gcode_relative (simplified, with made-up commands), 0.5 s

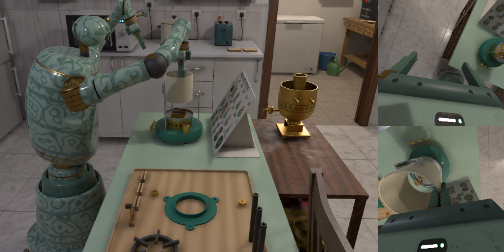R 559 -20 269, 1 0 -100, 34 94 1, 4. L 415 342 346, 42 0 -91, -1 -100 0, 110. Base. Camera 294 -1541 705, 18 90 -41, 98 -19 1

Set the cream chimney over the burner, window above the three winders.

T1 G91 G1 X-0.7 Y0.7 Z-49.4 A0.0 B0.0 C0.0 S0.1
